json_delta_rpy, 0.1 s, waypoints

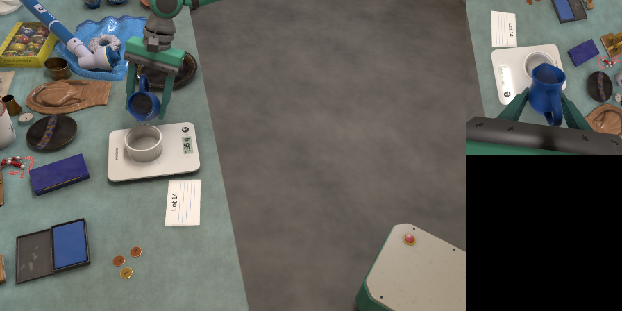R 766 387 844, 4 37 -93, 90 39 20, 74. Camera 143 898 1547, 38 -54 -75, -82 -58 1

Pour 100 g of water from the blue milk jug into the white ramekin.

{"arm": {"position": {"x": 3.6, "y": -7.5, "z": -5.1}, "rotation": {"roll": -5.1, "pitch": -3.6, "yaw": 0.0}, "grip": 0.50}}
